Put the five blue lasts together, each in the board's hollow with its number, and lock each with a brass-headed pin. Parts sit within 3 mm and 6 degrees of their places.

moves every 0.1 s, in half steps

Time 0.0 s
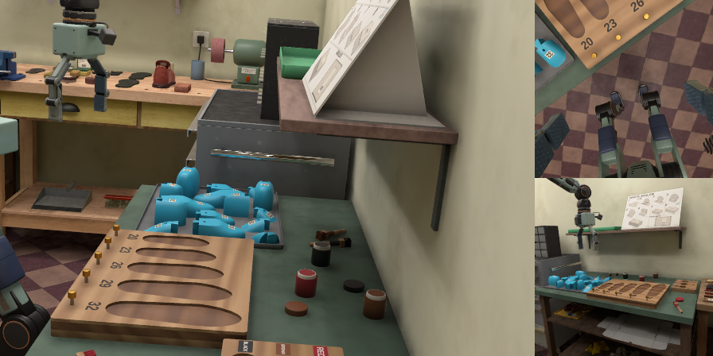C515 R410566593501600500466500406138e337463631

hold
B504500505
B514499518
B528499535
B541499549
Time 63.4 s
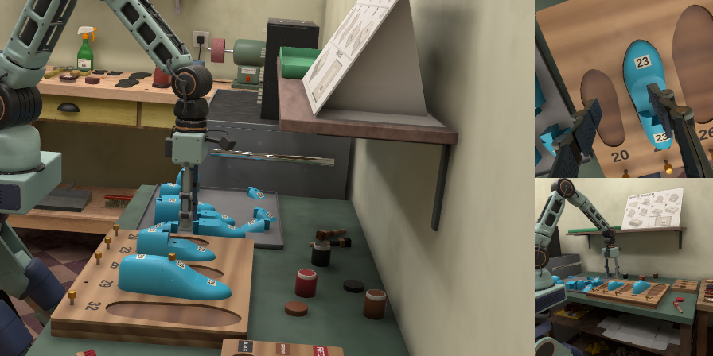C515 R469614596504600498496499400063e400491617

R549490598499512497500
R550502605499512497500
R550508605498512495500
R550512605501510494500
R551516603501510494500
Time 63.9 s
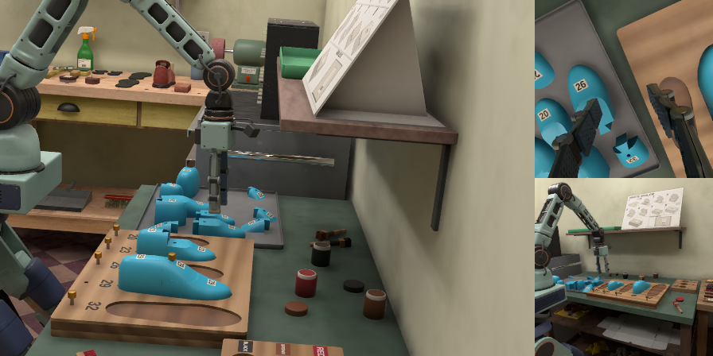C515 R483614625507600497485498401063e407493628

R550518601501512494500
R549520603503512495500
R549520603503510493500
R549522603503510493500
R548522604503512495500
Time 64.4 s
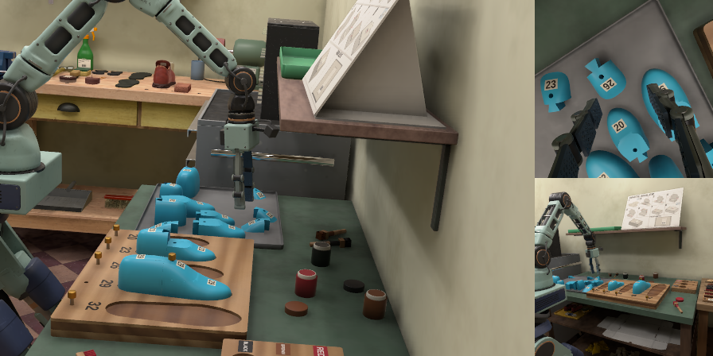C515 R496619653511599497475500403063e417501641

R548524600503510495500
R542524588503508493500
R537522572503508493500
R524518547
R514516526501502498500
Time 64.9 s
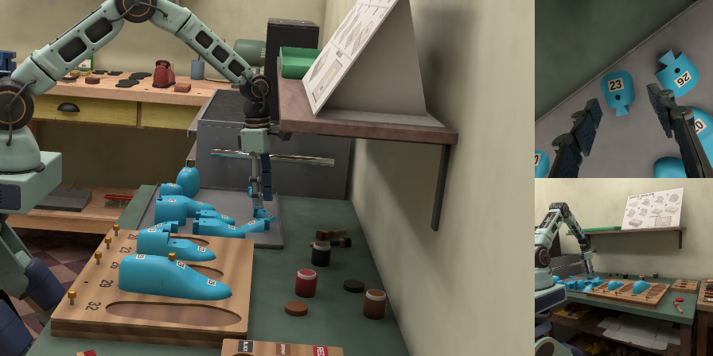C515 R507626675515599498467503406063e425511653

R506508511
R500502504503500499500
hold
hold
R500510500499500502500
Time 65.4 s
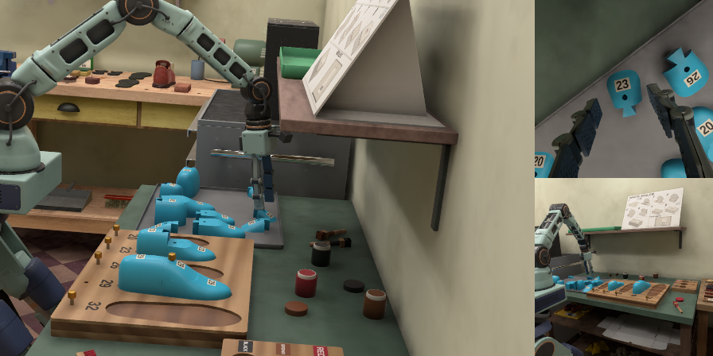C515 R507627677515599499466504406063e426512653

R501520498497500505500
R503528499497500507500
R503528499497500505500
R500524500
R500514500
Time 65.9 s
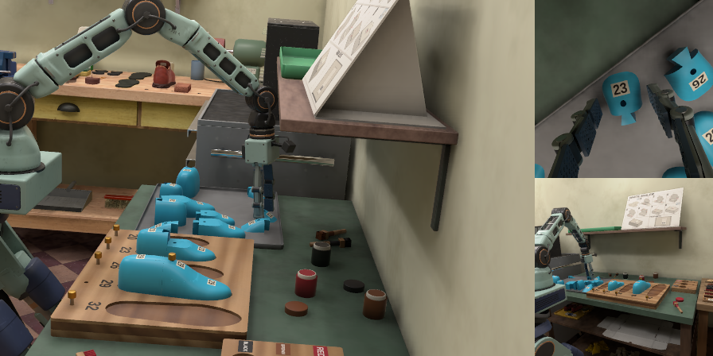C515 R508633676511599497466501406063e430517655

R500506500
hold
hold
R500500500502500501473
hold
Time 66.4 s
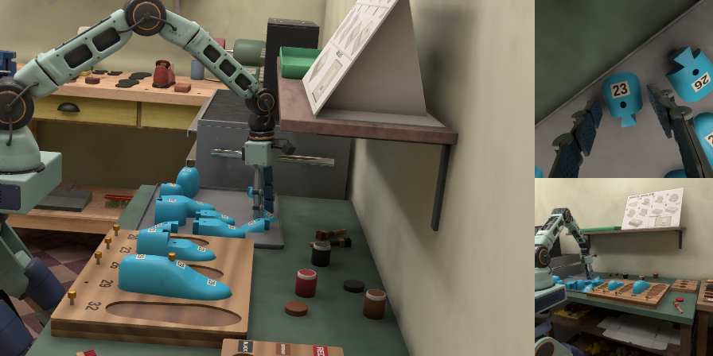C515 R508634676511599497466501406059e430517655

hold
hold
hold
hold
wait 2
R499486497500500500490
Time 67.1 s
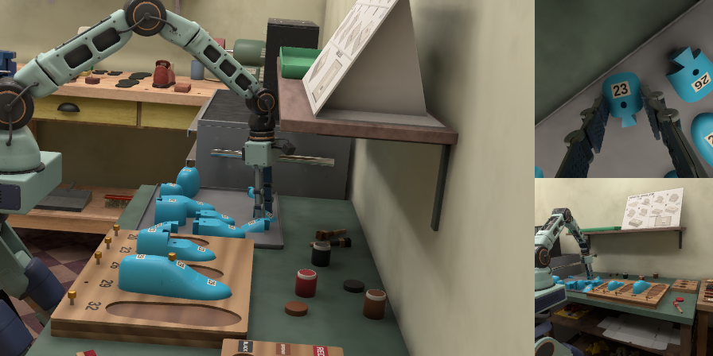C515 R508634676511599497466501406043e430517654

R497472492
R485458471501496498500
R472454447503494499500
R460454420504492500500
R451462402505490504500
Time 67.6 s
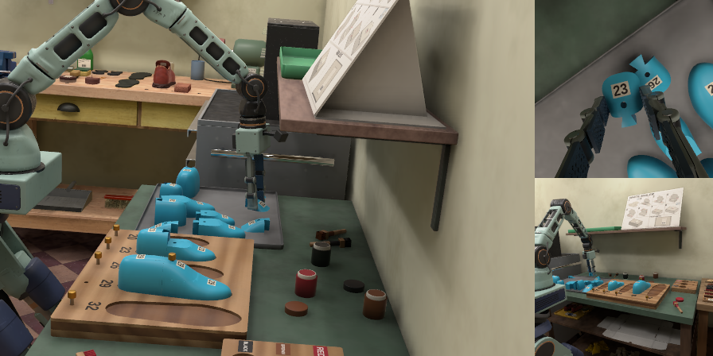C515 R501622662512599500471504404043e422506646

R447468391505488504500
R447474391505488504500
R445478390505488504500
R445480390505488504500
R444482390503488504500
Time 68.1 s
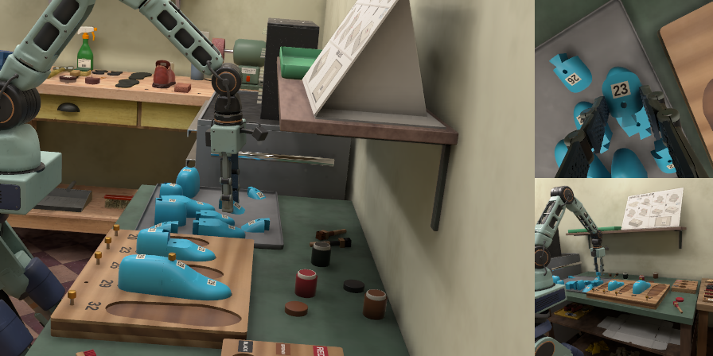C515 R486616632509599506482507402043e410495628

R444484390504488502500
R444484388504488500500
R445484390504488500500
R445486390504488500500
R446488393504488497500
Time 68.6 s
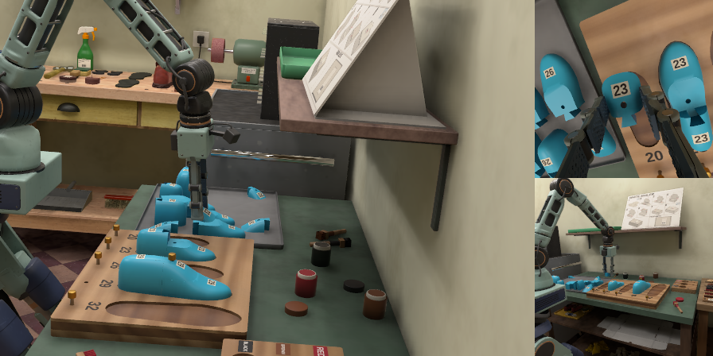C515 R471612601509599511494512401043e398490615

R451492402504488497500
R459496417502490496500
R472504443501494498500
R482508467501498498500
R492506485
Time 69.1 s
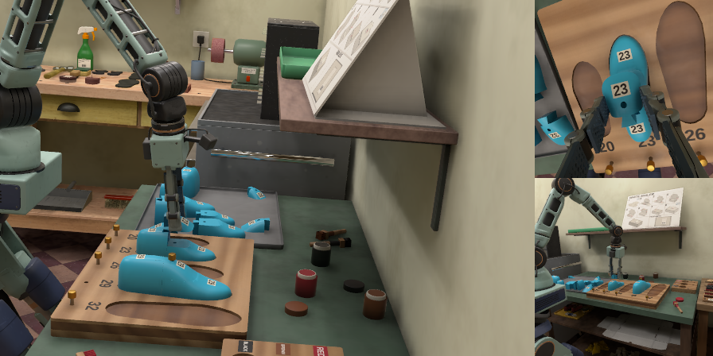C515 R462612584511598514500514401043e393490608

hold
hold
hold
R501506498500498500500
R501512498
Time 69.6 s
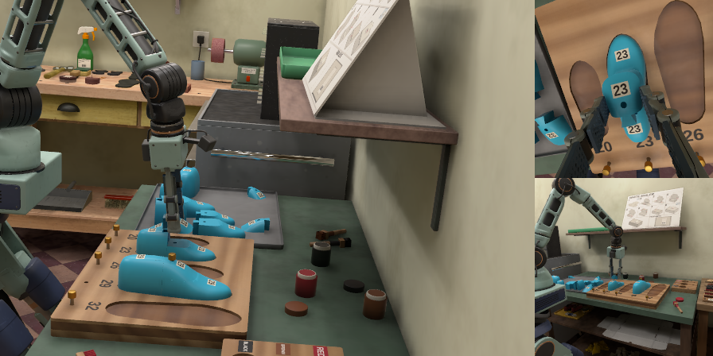C515 R462613584511598514501514401043e393490608

R501514498
R500510500
R498504499
R499502497498500499500
R501502498496500500500
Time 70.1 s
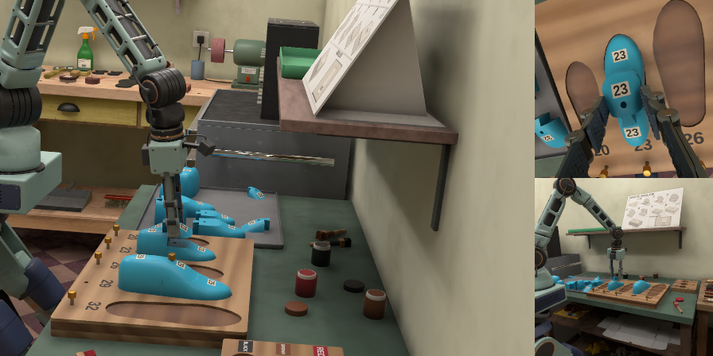C515 R462615584511598513501513401043e394491607

R500502500491500500500
R501504503487500500500
R500506504485500499500
R500506504487500500500
R500502504489500499500
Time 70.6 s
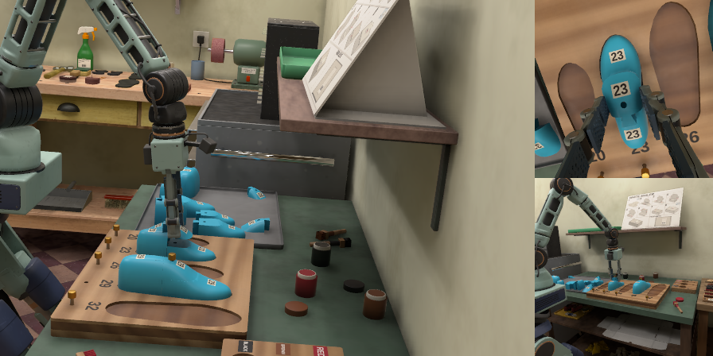C515 R462616585511599501501501400043e394489612

hold
R500500500
hold
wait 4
R498502499
hold
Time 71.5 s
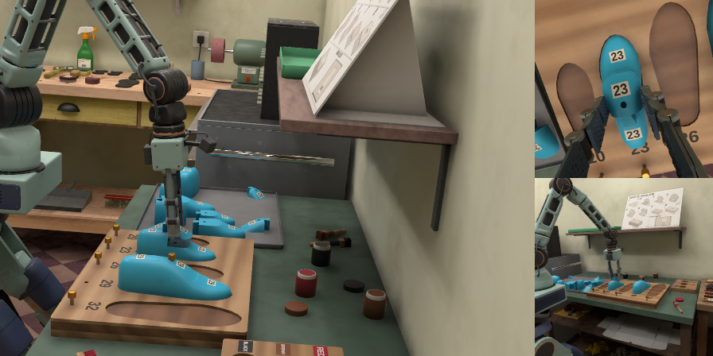C515 R462616585512599500501500400043e394489613

hold
hold
R500512500
R498524499
R498524499
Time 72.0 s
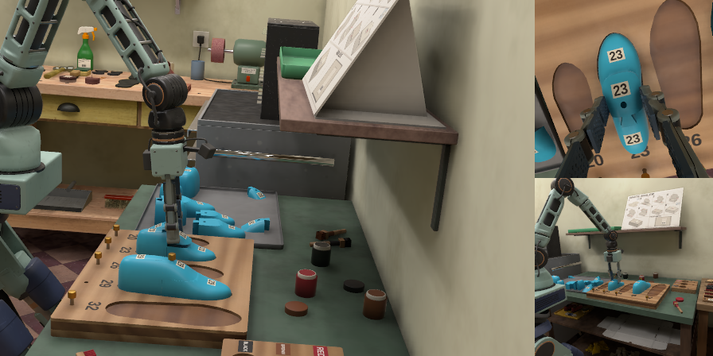C515 R462620585512599500501500400043e395490612

R500514500500500500510
R500506500500500500508
hold
hold
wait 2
R500490500
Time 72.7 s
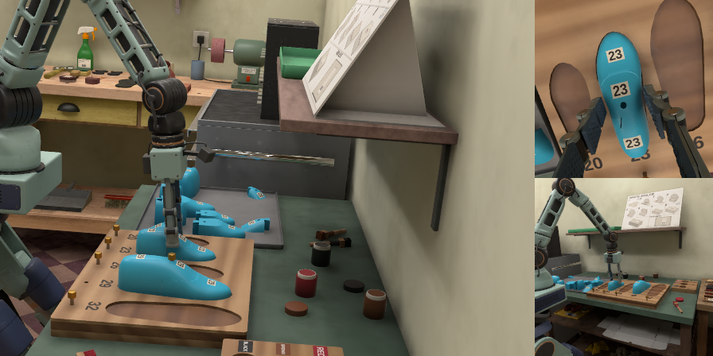C515 R462621585512599500501500400052e396490611

R496478500499500502500
R480468500
R462464502500500504477
R433468502499500506500
R411480500498502508500
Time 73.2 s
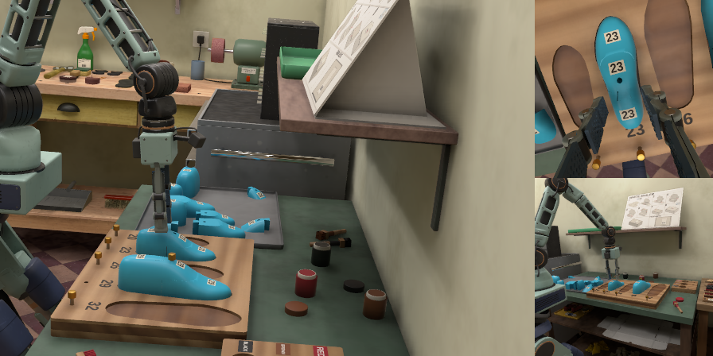C515 R453613585509600499501499400042e388486616

R400496502500502509500
R402508502500500509500
R420522500500500509500
R445532500501500507500
R471532500
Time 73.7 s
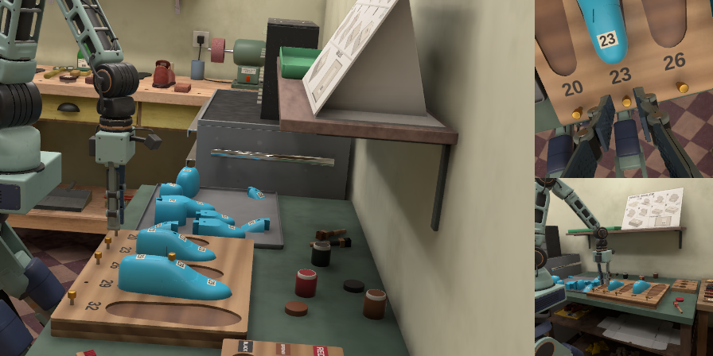C515 R431617585502600499500499400029e379483619

R487524500500500504500
R496514500
hold
hold
hold
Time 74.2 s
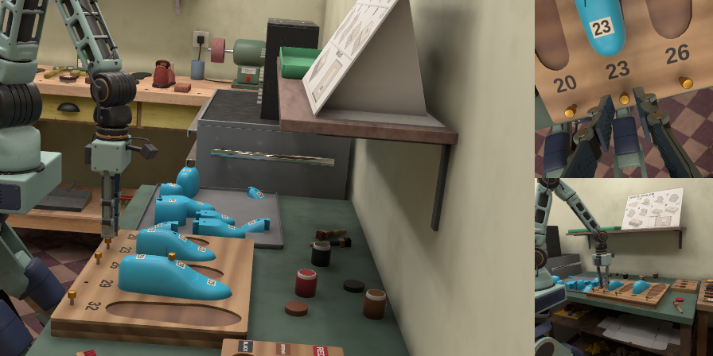C515 R429620585500600499500499400029e381484618

R502510501
R503518499
R501518498
R500512500500500500472
R500508500
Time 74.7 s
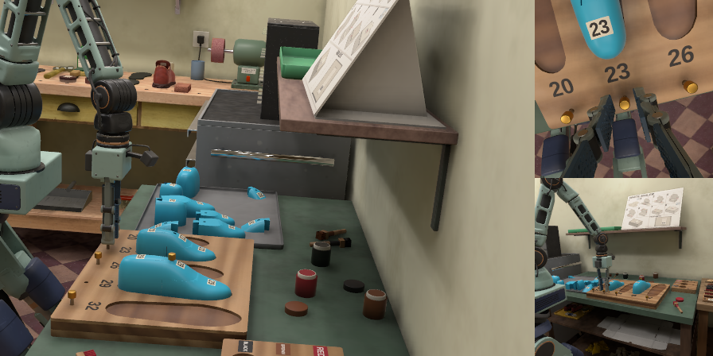C515 R429624585500600499500499400026e384485616

R500504500
hold
hold
hold
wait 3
R500490500
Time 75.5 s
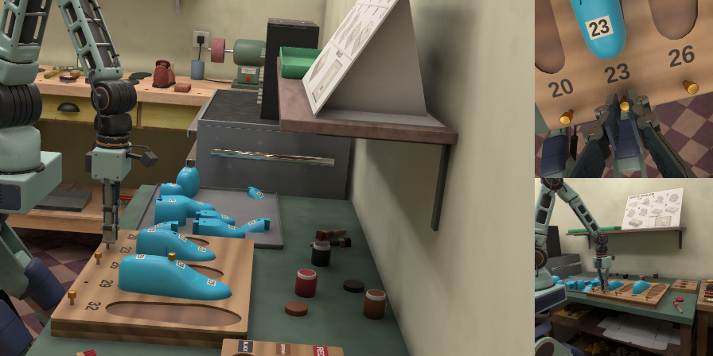C515 R429624585500600499500499400013e384485615

R500476500
R502452501
R506436501
R518430500
R534436498
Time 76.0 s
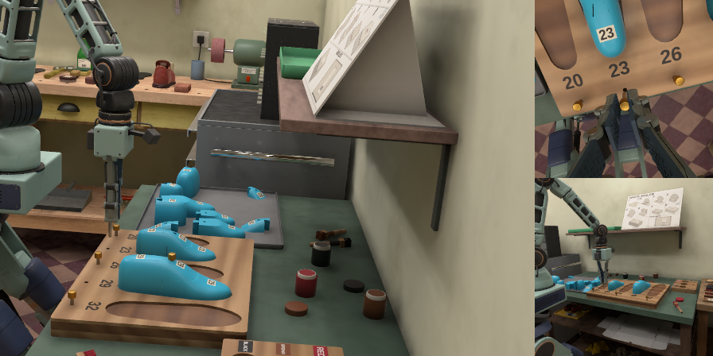C515 R431610585501600499500499400013e376482622

R555450500
R572468501
R591486499
R600498498
R591508499
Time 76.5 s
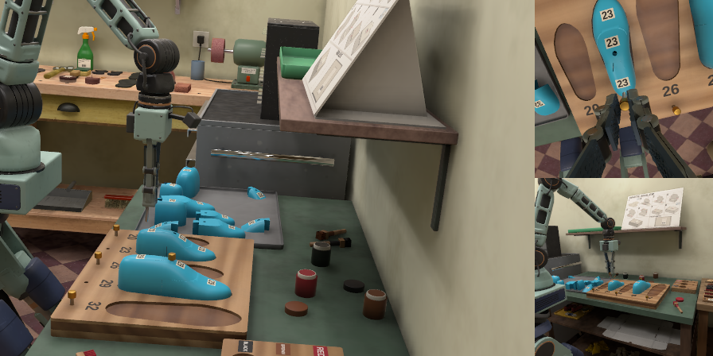C515 R452603585499600500500500400013e386485618

R572512501e548522474
R547514500
R525514498
R511510501
hold
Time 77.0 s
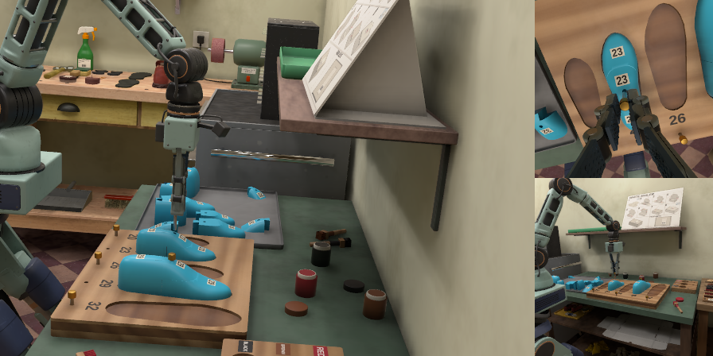C515 R464606585500600500500500400013e395489613

hold
hold
hold
R500504500
R500508500498500499500
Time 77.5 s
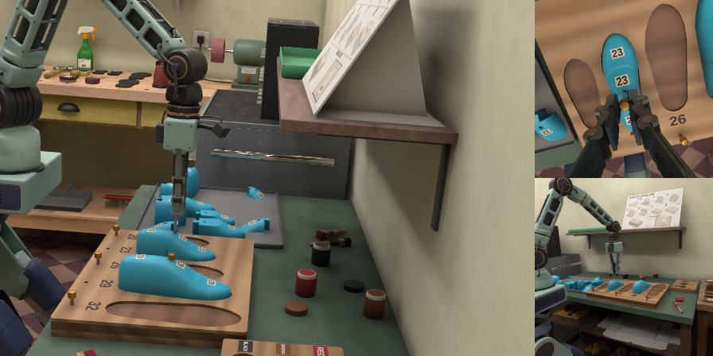C515 R464606585500600499500499400013e395489613

R498508499
R498506499
R500506500
R500508500
R500508500
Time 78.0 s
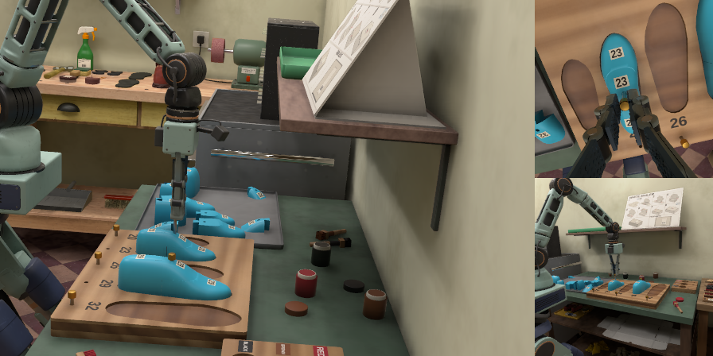C515 R463608585501600499500499400013e395489613

R500508500
R500506500
hold
hold
hold
R502504501
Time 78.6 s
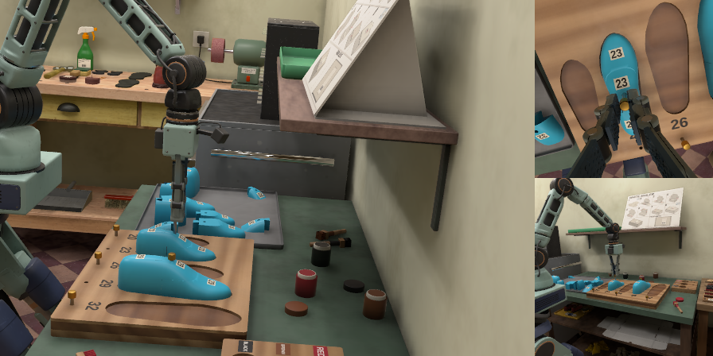C515 R463609585501600499500499400013e396490613

R504508502
R502516501
R502522501
R500524500
R500524500
